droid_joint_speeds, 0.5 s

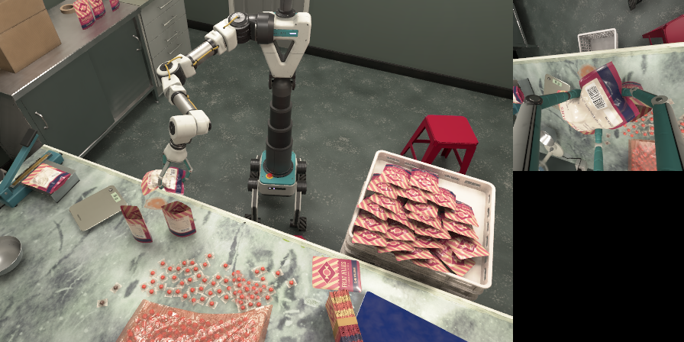R joints 74 46 -73 84 60 -102 -4, 662 -439 251, 4 -32 -95, 80 58 -16, 80, tips 0 -44 199, 40 23 200, -43 25 200. Torso joints 445. Base. Camera 1547 -11 1349, -66 -6 -75, -8 100 0

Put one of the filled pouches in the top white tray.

[0.00, 0.01, 0.00, -0.01, 0.00, 0.01, -0.01, 0.63, 0.000, 0.000, 0.000, 0.000, 0.000, 0.000, 0.000, 0.000, 0.000, 0.000, -0.132, 0.238, 0.508]
